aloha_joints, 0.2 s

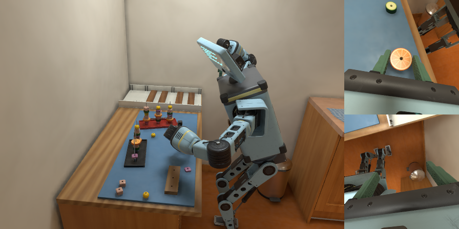R joints 88 118 -10 135 -37 115 -142, 157 -396 1195, 0 0 -100, 1 -100 0, 110. L joints 108 67 -94 117 -53 66 -78, 369 196 941, -30 -64 -70, -90 43 -1, 50. Torso joints 422. Base. Camera 338 1461 1761, 8 -89 -45, -99 -10 2
[1.884, 1.168, -1.636, 2.042, -0.924, 1.158, -1.353, 0.46, 1.543, 2.058, -0.173, 2.351, -0.648, 2.015, -2.472, 1.00, 0.422, 0.000, 0.000, 0.000]

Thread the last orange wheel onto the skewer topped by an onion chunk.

[1.920, 1.187, -1.589, 1.948, -0.877, 1.218, -1.333, 0.43, 1.543, 2.057, -0.172, 2.351, -0.648, 2.015, -2.472, 1.00, 0.422, 0.000, 0.000, 0.000]
